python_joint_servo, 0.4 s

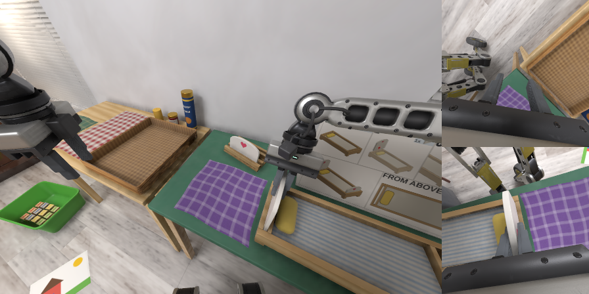R joints 94 54 -97 117 -67 85 -89, 322 -164 150, -33 20 -92, 51 86 0, 10. L joints 122 70 -107 119 106 -96 -37, 360 294 241, 0 0 -100, 100 8 0, 45. Torso joints 320. Base. Camera 124 -5 481, 75 -4 -66, -6 -100 0
right.servo_j([1.636, 0.941, -1.687, 2.034, -1.164, 1.479, -1.546])
right.gripper.move(0.010)
left.servo_j([2.124, 1.219, -1.862, 2.074, 1.846, -1.679, -0.646])
left.gripper.move(0.045)
torso.move(0.320)
base.move(0.000, 0.000, 0.000)

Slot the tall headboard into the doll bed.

right.servo_j([1.613, 0.941, -1.697, 2.033, -1.187, 1.461, -1.553])
right.gripper.move(0.000)
